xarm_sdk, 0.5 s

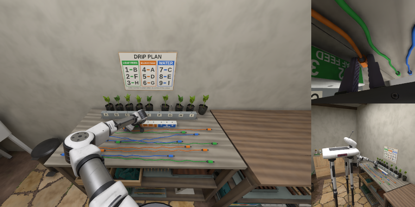R 817 232 816, 19 62 -76, -96 29 0, 16. Base. Head 0 34. Camera 258 0 1436, 83 0 -56, 0 -100 0
arm.set_servo_cartesian([816.8, 231.9, 815.7, 180.0, 40.4, -106.9])
arm.set_gripper_position(120)
base.move(0.0, 0.0, 0.0)
head.move(0.1, 34.4)

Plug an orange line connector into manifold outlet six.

arm.set_servo_cartesian([814.8, 229.8, 825.9, 179.6, 40.1, -107.0])
arm.set_gripper_position(0)
base.move(0.0, -0.2, 0.0)
head.move(0.2, 34.5)
